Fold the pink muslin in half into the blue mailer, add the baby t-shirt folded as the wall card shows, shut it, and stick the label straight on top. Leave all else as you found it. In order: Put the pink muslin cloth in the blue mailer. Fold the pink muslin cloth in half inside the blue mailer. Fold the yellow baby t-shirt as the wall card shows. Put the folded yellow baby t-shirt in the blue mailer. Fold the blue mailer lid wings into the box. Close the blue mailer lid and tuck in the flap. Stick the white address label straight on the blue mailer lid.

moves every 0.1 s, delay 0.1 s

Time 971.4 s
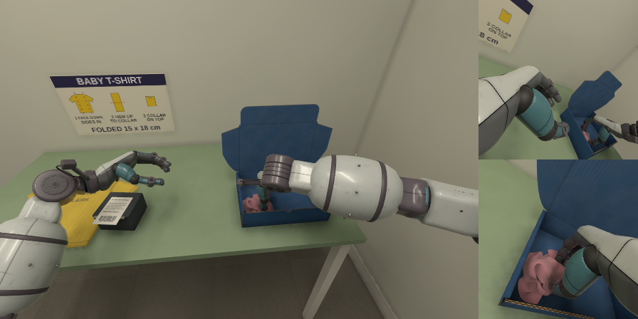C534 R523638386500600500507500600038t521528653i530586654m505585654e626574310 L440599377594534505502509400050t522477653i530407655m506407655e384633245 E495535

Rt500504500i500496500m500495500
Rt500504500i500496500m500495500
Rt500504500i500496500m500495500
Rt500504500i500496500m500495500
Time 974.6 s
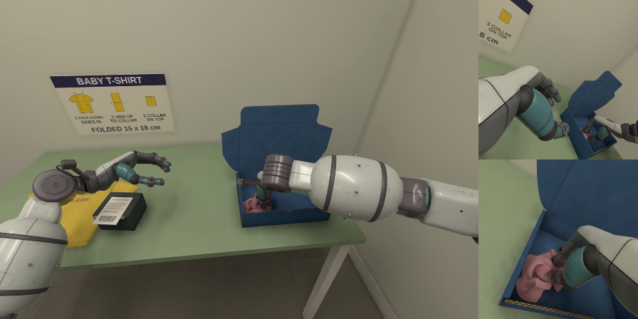C534 R523638386500600500507500600000t522545654i537562654m504563656e626574310 L440599377594534505502509400050t522477653i530407655m506407655e384633245 E495535

hold
Ri495481491
Ri503478491
hold
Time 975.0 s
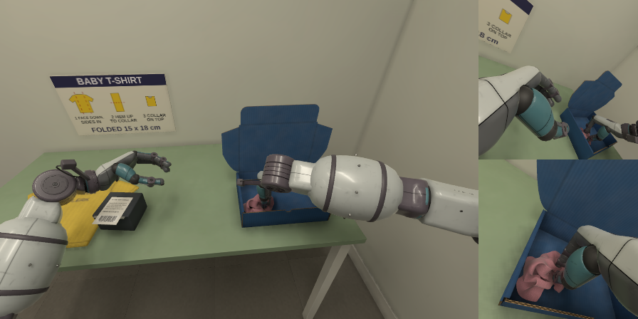C534 R523638386500600500507500600000t519546653i527566655m504562655e626574310 L440599377594534505502509400050t522477653i530407655m506407655e384633245 E495535

hold
hold
R500497500
R500493500501499500500
R500488500501499501500
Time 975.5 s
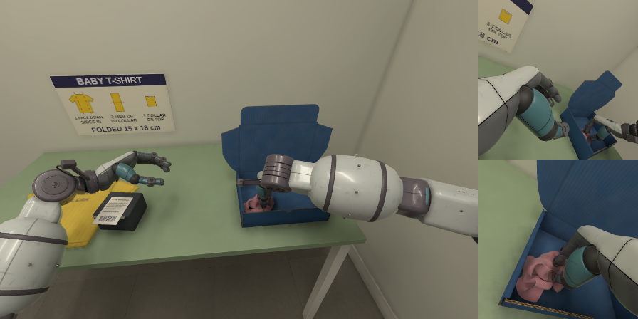C534 R523638386500600500507500600000t521547653i532565655m504562655e626574310 L440599377594534505502509400050t522477653i530407655m506407655e384633245 E495535

R500485499501499501500
R501482499502499501500
R501480500502498502500
R500479500e506489499
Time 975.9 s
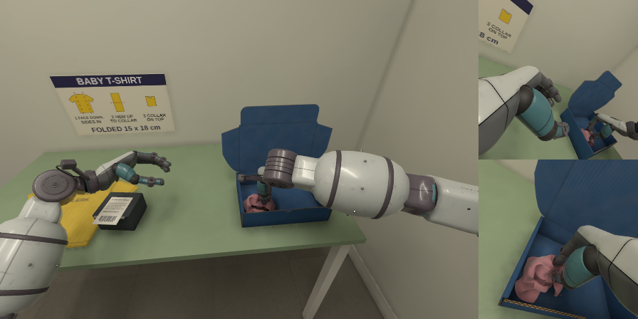C534 R523631385499600502505498600000t521547653i532565655m504562655e629571309 L440599377594534505502509400050t522477653i530407655m506407655e384633245 E495535

R500480500501498502500e505488500
R500480500502498501500
R501480500502498501500
R500479500502499502500
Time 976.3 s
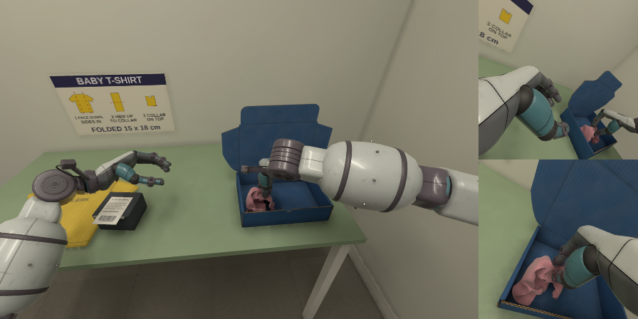C534 R523622385496600505502495600000t521547653i532565655m504562655e631567308 L440598377594534505502509400050t522477653i530407655m506407655e384632245 E495535

R500480499501499502500
R500480499501498502500
R500480500501498501500
R500480500502498501500e503490499
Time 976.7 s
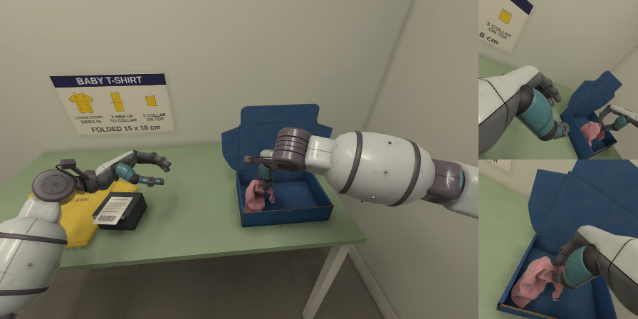C534 R523614385494600506500494600000t521547653i532565655m504562655e633565308 L440598377594534505502509400050t522477653i530407655m506407655e384632245 E495535

R500479500502498502500e504489498
R500479500502498502500e506491497
R500480500502498503500e507493496
R500480500503497504500
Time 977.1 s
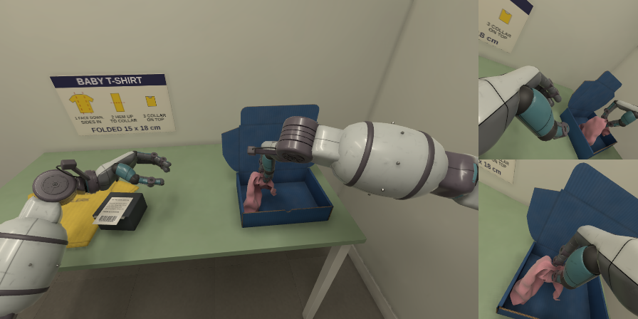C534 R523605385491599509497490600000t521547653i532565655m504562655e635561307 L440599377594534505502509400050t522477653i530407655m506407655e384633245 E495535

R500479499503497504500
R500480499503496504500
R500480499503496504500
R500481500503497504500
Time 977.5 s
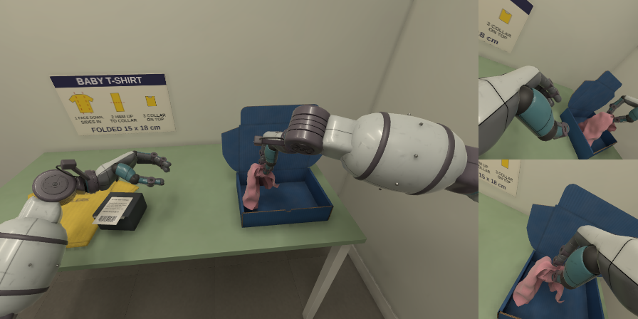C534 R522596385485598513493486599000t521547653i532565655m504562655e639559304 L440599377594534505502509400050t522477653i530407655m506407655e384633245 E495535

R500480500503497504500
R500480500503496504500
R499480499503496504500e507492494
R499480499503497504500
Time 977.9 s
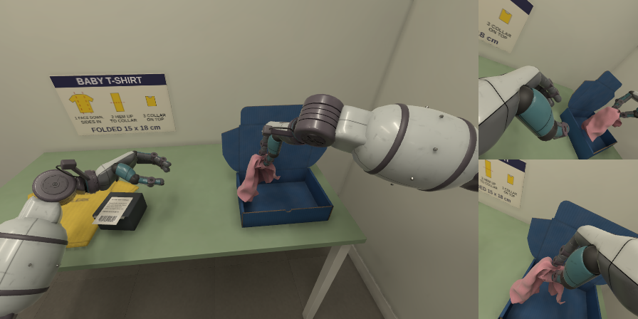C534 R522588385479596516489481598000t521547653i532565655m504562655e641557301 L440599377594534505502509400050t522477653i530407655m506407655e384633245 E495535

R500480499503497504500
R500480500503497504500
R499480500503496504500
R498480500503496504500
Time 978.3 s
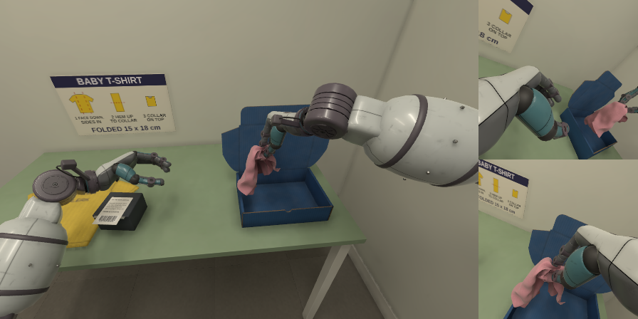C534 R522581385473595519486477596000t521547653i532565655m504562655e643555300 L440599377594534505502509400050t522477653i530407655m506407655e384633245 E495535

R499480500503497504500
R499482499503497504500
R499483499503497504500e505494495
R500487500502498503500
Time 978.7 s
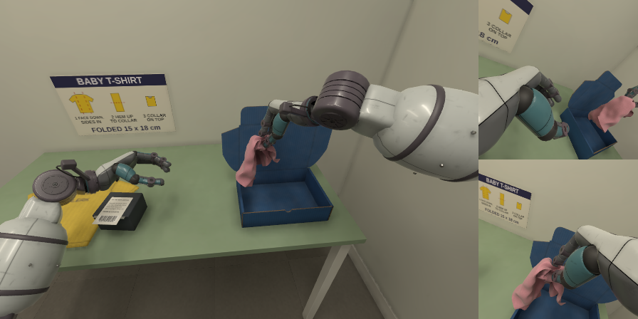C534 R521572385467592522483471594000t521547653i532565655m504562655e646553297 L440599377594534505502509400050t522477653i530407655m506407655e384633245 E495535

R500491500501498502500
R500496500501499501500 L500500500
hold
hold
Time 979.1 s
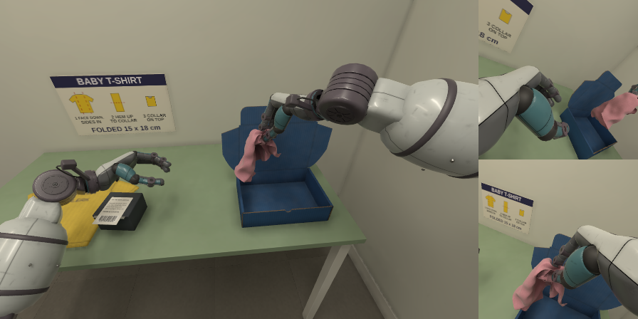C534 R520568385464590523482469593000t521547653i532565655m504562655e646553297 L440599377594534505502509400050t522477653i530407655m506407655e384633245 E495535

hold
hold
hold
hold
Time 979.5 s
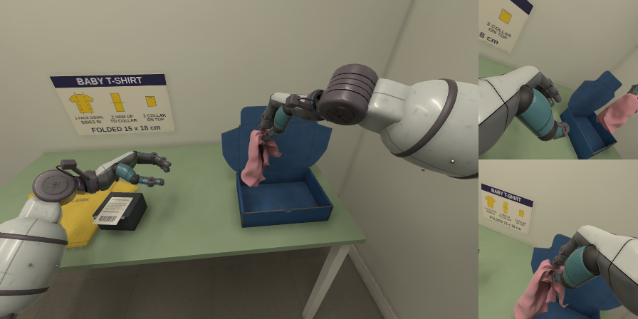C534 R520568385464590523482469593000t521547653i532565655m504562655e646553297 L440599377594534505502509400050t522477653i530407655m506407655e384633245 E495535

hold
hold
hold
hold
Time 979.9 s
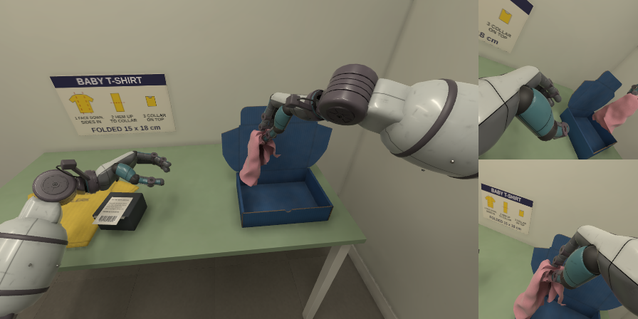C534 R520568385464590523482469593000t521547653i532565655m504562655e646553297 L440599377594534505502509400050t522477653i530407655m506407655e384633245 E495535

hold
hold
hold
hold
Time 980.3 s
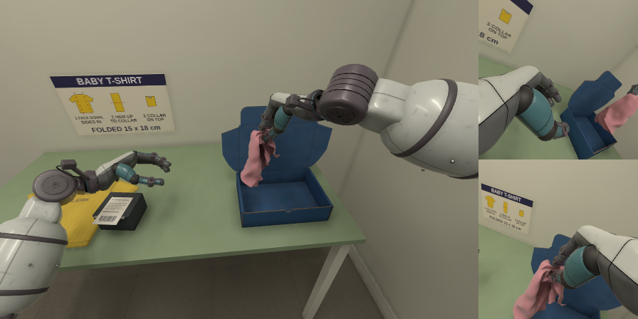C534 R520568385464590523482469593000t521547653i532565655m504562655e646553297 L440599377594534505502509400050t522477653i530407655m506407655e384633245 E495535

hold
hold
hold
hold
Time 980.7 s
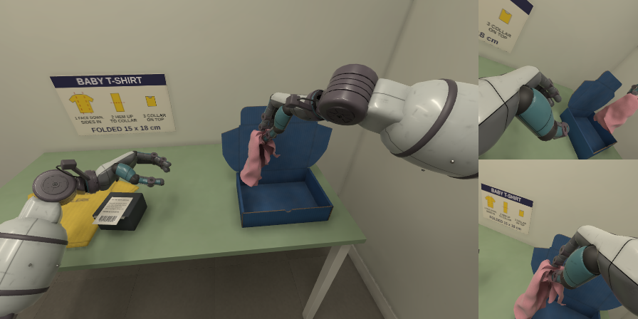C534 R520568385464590523482469593000t521547653i532565655m504562655e646553297 L440599377594534505502509400050t522477653i530407655m506407655e384633245 E495535

hold
hold
hold
hold
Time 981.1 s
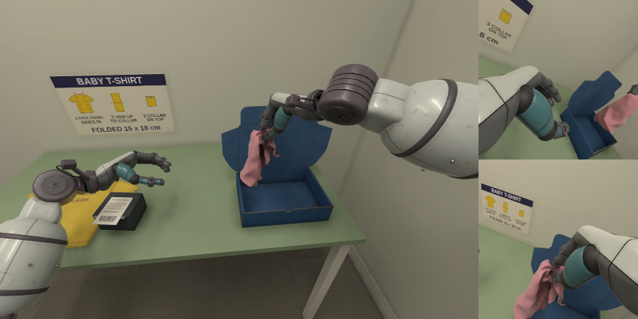C534 R520568385464590523482469593000t521547653i532565655m504562655e646553297 L440599377594534505502509400050t522477653i530407655m506407655e384633245 E495535

hold
hold
hold
hold
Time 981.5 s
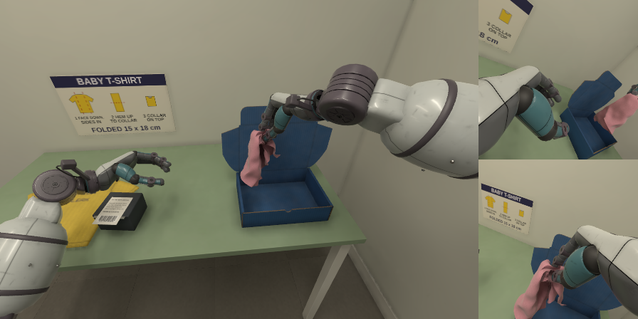C534 R520568385464590523482469593000t521547653i532565655m504562655e646553297 L440599377594534505502509400050t522477653i530407655m506407655e384633245 E495535

hold
hold
hold
hold
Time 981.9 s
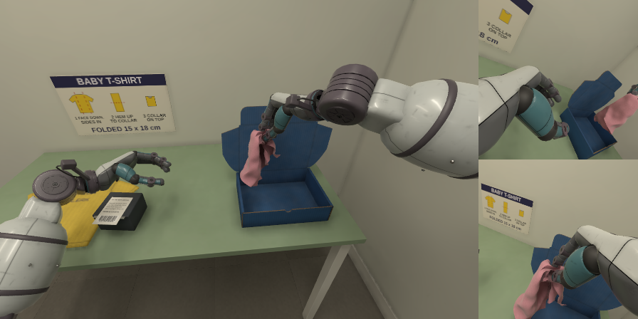C534 R520568385464590523482469593000t521547653i532565655m504562655e646553297 L440599377594534505502509400050t522477653i530407655m506407655e384633245 E495535

hold
R498498500500498500500
R497496500501496499500
R495494500501493499500
R494493500501491499500
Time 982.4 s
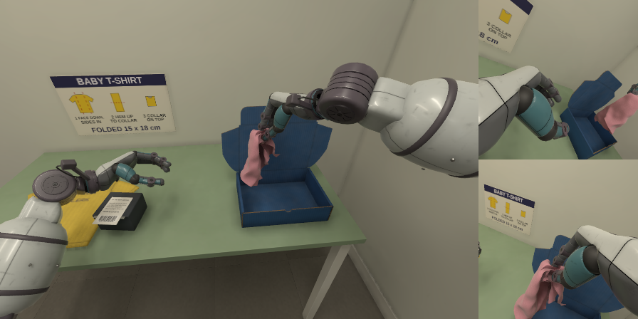C534 R520567385464590523478468592000t521547653i532565655m504562655e646552297 L440599377594534505502509400050t522477653i530407655m506407655e384633245 E495535

R492491500501489499500
R491490500501488499500
R491490500501488499500
R491491501501488499500
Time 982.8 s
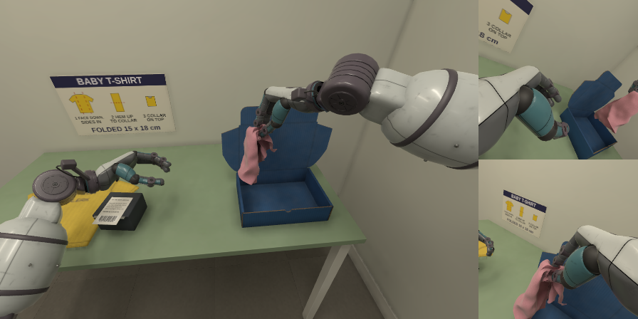C534 R516564385462591518463467587000t521547653i532565655m504562655e645550298 L440599377594534505502509400050t522477653i530407655m506407655e384633245 E495535

R491491500501488499500
R491491500502488499500
R491492500502488499500e495494506
R491492500501487499500
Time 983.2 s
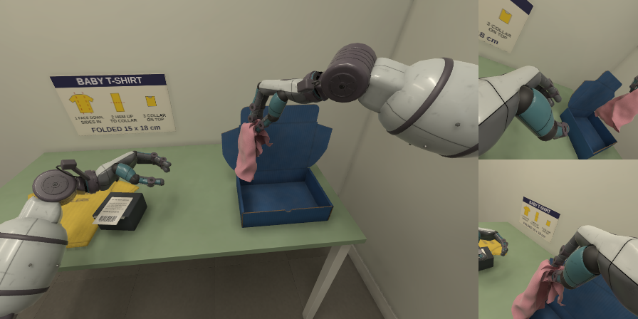C534 R512560384461591513448466578000t521547653i532565655m504562655e643549301 L440599377594534505502509400050t522477653i530407655m506407655e384633245 E495535

R490492500501487499500
R490493500501488499500
R490495500501488499500
R490495499501488499500
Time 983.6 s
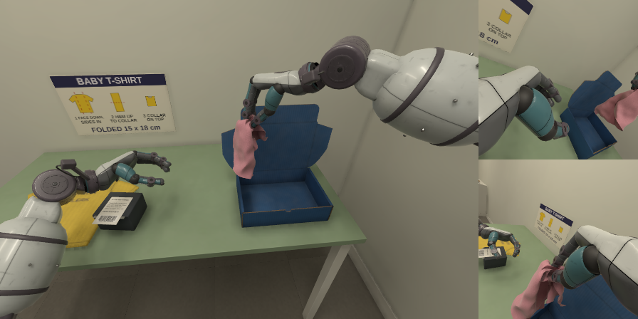C534 R508557384461592508434466567000t521547653i532565655m504562655e639548304 L440598377594534505502509400050t522477653i530407655m506407655e384632245 E495535

R490496500501488500500
R490496500501488500500
R490497500501487500500
R491496500502488500500
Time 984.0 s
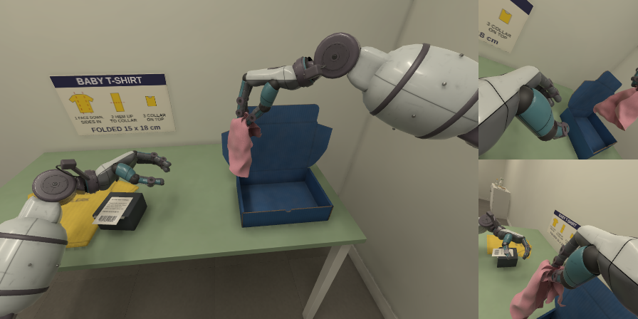C534 R504555384461592503423466554000t521547653i532565655m504562655e634550309 L440598377594534505502509400050t522477653i530407655m506407655e384632245 E495535

R490496500502488501500
R490497499501488500500e486503511
R489497500501488500500e483502513
R489496500501488500500e484502512
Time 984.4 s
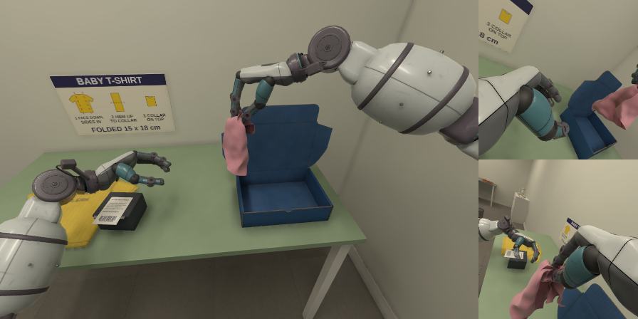C534 R500554383460592498415464538000t521547653i532565655m504562655e628552313 L440598377594534505502509400050t522477653i530407655m506407655e384632245 E495535

R489498500501487500500
R489497500501487500500
R489497500501488500500
R489497500501488500500
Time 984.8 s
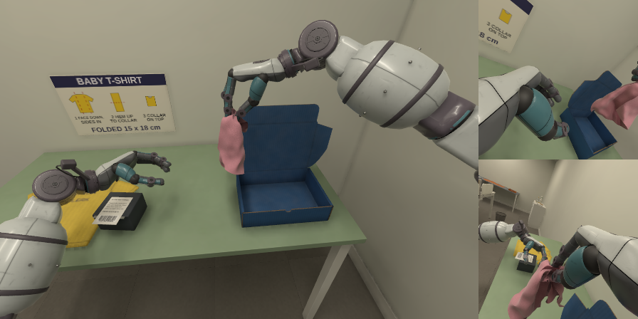C534 R495552383461592492409463521000t521547653i532565655m504562655e620553319 L440598377594534505502509400050t522477653i530407655m506407655e384632245 E495535

R489498500501488500500
R488498499502488500500
R488498499502488500500
R489498500501488500500
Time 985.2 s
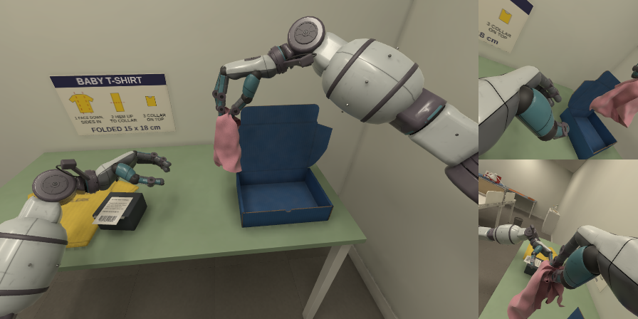C534 R491551382463592488407463505000t521547653i532565655m504562655e612555324 L440598377594534505502509400050t522477653i530407655m506407655e384632245 E495535

R489499500501488500500e479496511
R488499500501488500500
R489499500501489500500
R490500499501490500500
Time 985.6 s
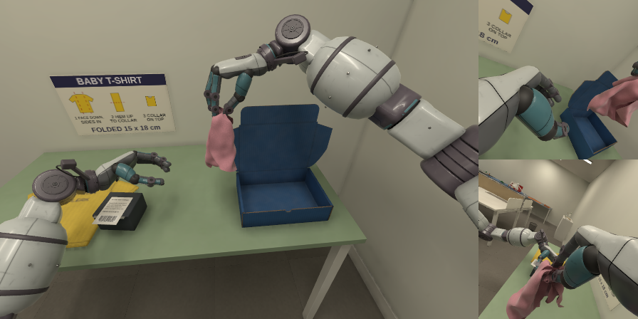C534 R486551382465592483408462488000t521547653i532565655m504562655e602554328 L440598377594534505502509400050t522477653i530407655m506407655e384633245 E495535

R492500499501492500500
R495500500501494500500
R498500500
hold
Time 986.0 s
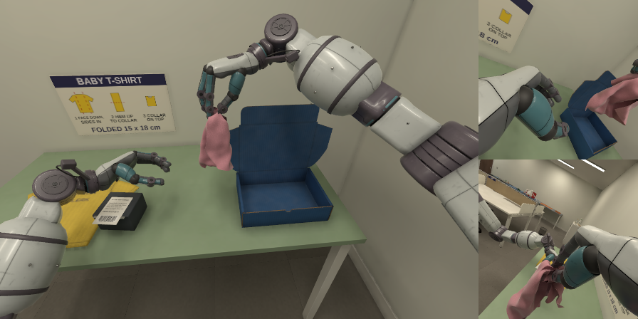C534 R483551382466592481410462478000t521547653i532565655m504562655e597554330 L440599377594534505502509400050t522477653i530407655m506407655e384632245 E495535

hold
hold
hold
hold
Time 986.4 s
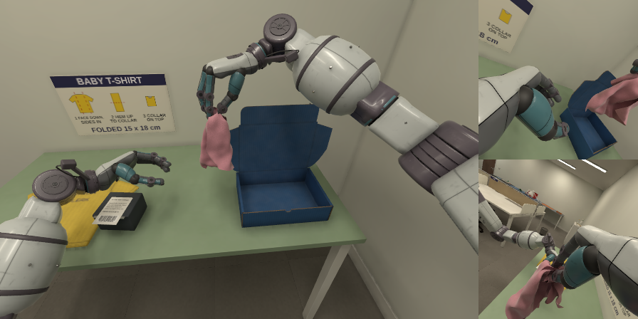C534 R483551382466592481410463478000t521547653i532565655m504562655e597554330 L440598377594534505502509400050t522477653i530407655m506407655e384633245 E495535

hold
hold
hold
L501498502500501499500m500499500
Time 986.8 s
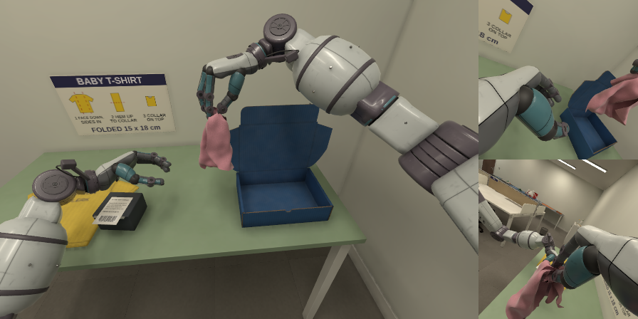C534 R483551382466592481410463478000t521547653i532565655m504562655e597554330 L440598377594534505502509400050t522477653i530407655m506407655e384633245 E495535

R499500500500499500500 L503496504499502499500t500504500i500497500m500496500
L505494507499503499500t500505500i500495500m500495500
R500500500 L506493509498504498500
L508492509498505497500
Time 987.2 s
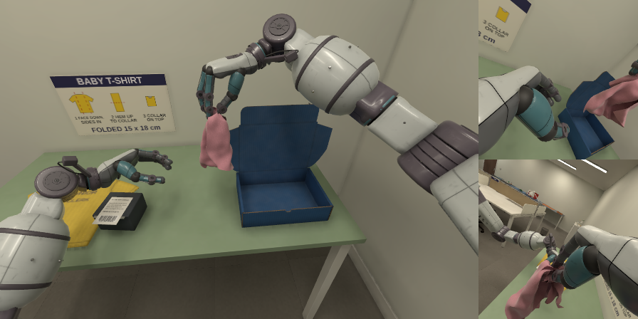C534 R483551382467592481410463477000t521547653i532565655m504562655e597554330 L441597379594533501499508400057t522480653i530403655m506403655e385631250 E495535

L509492510498506497500
L510493509498506497500
L510493508498506497500
L511493507498506498500
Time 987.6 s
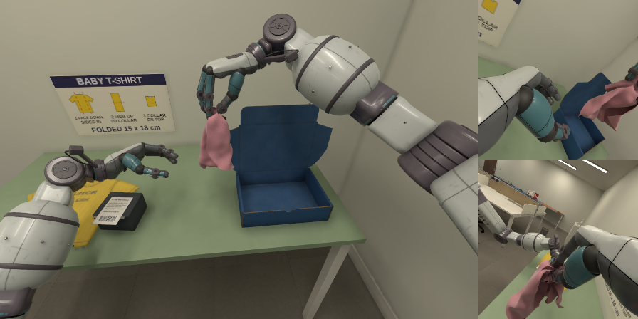C534 R483551382467592481410463477000t521547653i532565655m504562655e597554330 L445593383596528492490505401059t522481653i530402655m506402655e387629258 E495535

L511494507498506498500
L512495506498506497500
L512495505498506497500
L512496504498506497500
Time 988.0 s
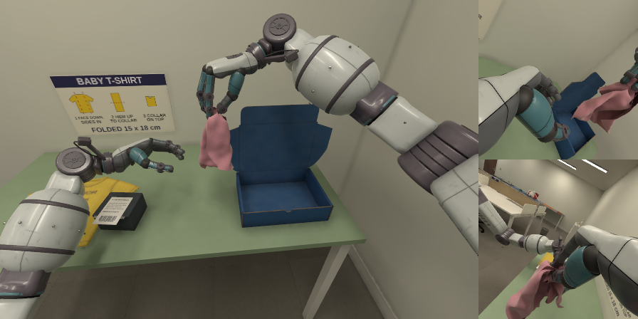C534 R483551382467592481410463477000t521547653i532565655m504562655e597554330 L450591385596524483481503402059t522481653i530402655m506402655e391627265 E495535

L512497504498505497500
L514499503498505497500
L514499503498506498500
L513499503498505498500
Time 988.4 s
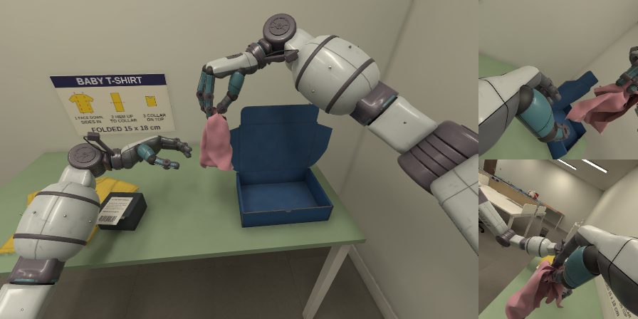C534 R483551382467592481410463477000t521547653i532565655m504562655e597554330 L455589386595519474474501404059t522481653i530402655m506402655e395626271 E495535

L513500502
L515501499499501499500
L515501498
L515502496
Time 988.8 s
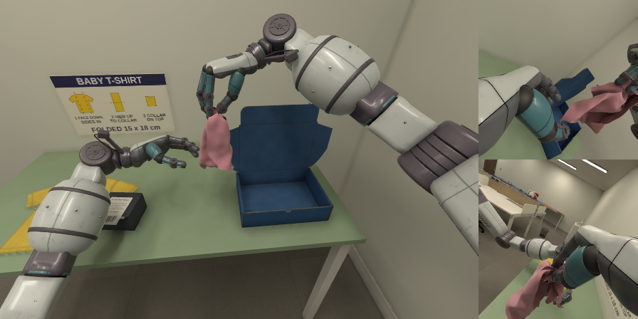C534 R483551381467592481410463477000t521547653i532565655m504562655e597554330 L460589386594517470470500405059t522481653i530402655m506402655e397626272 E495535

L516502495
L517503494
L517504493
L516505492
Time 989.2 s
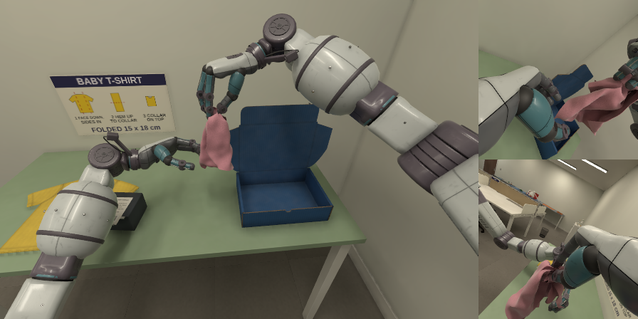C534 R483551382467592481410463477000t521547653i532565655m504562655e597554330 L468590384594517470470500405059t522481653i530402655m506402655e400629271 E495535

L514504493
L511503494
L508503496
hold
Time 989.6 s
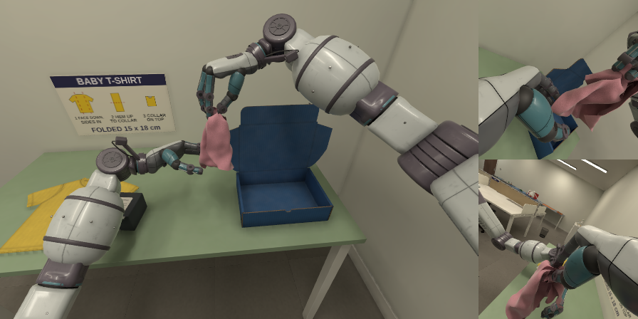C534 R483551382467592481410463477000t521547653i532565655m504562655e597554330 L473592382594517470470500405059t522481653i530402655m506402655e401631269 E495535

hold
hold
L500500500t500495500i500504500m500504500
L501499499t500494500i500506500m500506500
L502499499t500494500
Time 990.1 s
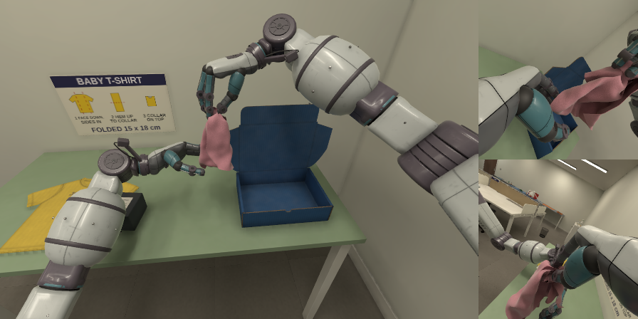C534 R483551382467592481410463477000t521547653i532565655m504562655e597554330 L474592381594517470470500405055t522479653i530404655m506404655e401631269 E495535

L502499499t500496500i500506500m500506500
L502499499501501500500t500497500i500506500m500506500
L502499499t500497500i500506500m500506500
L502499500t500497500i500507500m500506500
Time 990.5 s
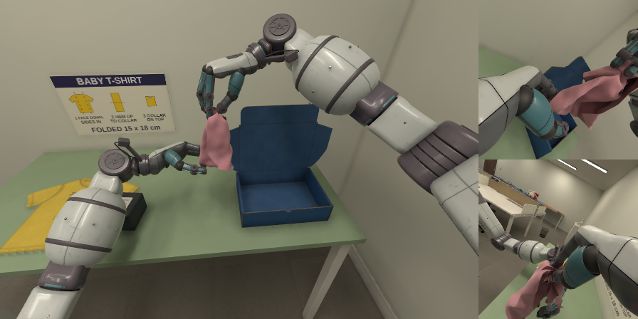C534 R483551382467592481410463477000t521547653i532565655m504562655e597554330 L475592381594517470469500405043t522474653i529411655m506411655e402631269 E495535

L502499500t500496500i500507500m500506500
Lt500496500i500507500m500506500
Lt499496500i500507500m500506500
Lt499496500i500507500m500506500
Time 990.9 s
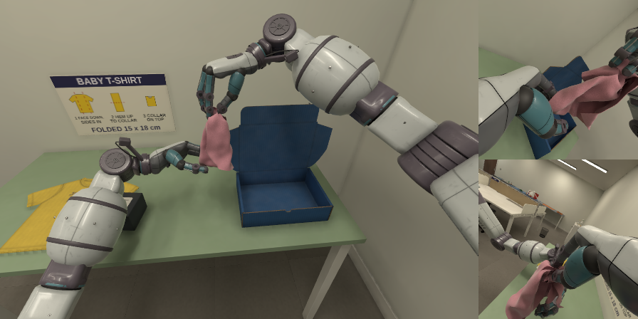C534 R483551382467592481410463477000t521547653i532565655m504562655e597554330 L475591381594517470469501405031t522470653i529419655m506419655e402631269 E495535

Lt500495500i500507500m500506500
Lt500495500i500507500m500506500
Lt500495500i500507500m500506500
Lt500495500i500507499m500506499
